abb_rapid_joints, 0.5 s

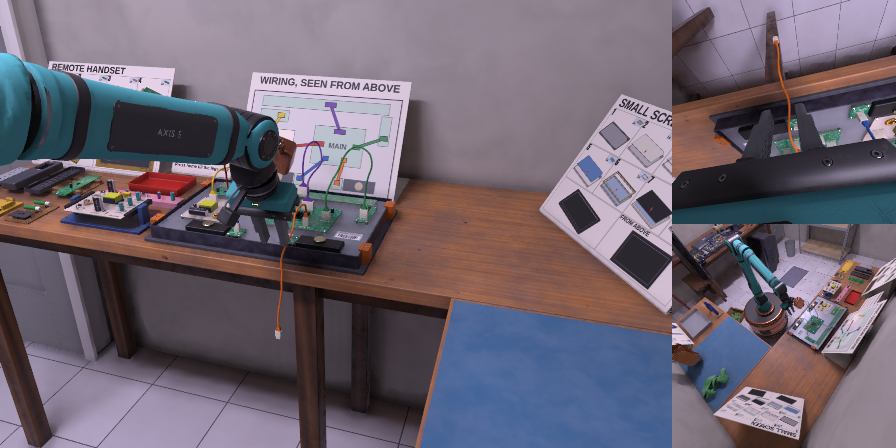R joints 2 -6 116 5 49 -13, 653 -10 884, 36 5 -93, -14 99 0, 28. Base. Camera -105 -508 1347, 81 40 -44, 44 -90 -1
MoveAbsJ [2.4,-6.4,116.1,5.1,49.2,-13.4], vmax, fine, tool0;
g_MoveTo 27.9;
Set_base [0.0,0.0,0.0];

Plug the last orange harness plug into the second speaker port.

MoveAbsJ [3.6,-7.6,127.2,8.9,35.0,-18.0], vmax, fine, tool0;
Set_base [0.0,-0.1,0.0];
